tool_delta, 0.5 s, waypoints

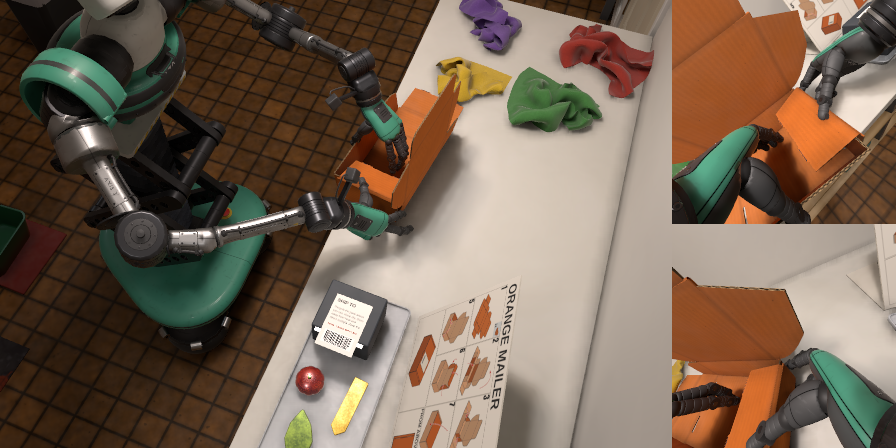R 105 1218 830, 27 54 80, 81 32 -49, 96, tips 29 -18 120, 20 101 126, 4 132 119, -11 53 123, -18 34 83. L 91 1213 960, -14 99 -5, -79 -9 61, 96, tips 16 12 123, 21 -106 124, 4 -107 125, -13 -107 122, -28 -104 102. Base. Camera 2073, 0 84 54, 100 0 0

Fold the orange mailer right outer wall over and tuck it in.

R491501505499499498500t480503501i500499500m500500500r500499500l500500500 L532489507507513492500t501499500i500500500m500500500r500500500l500501500 B500500500
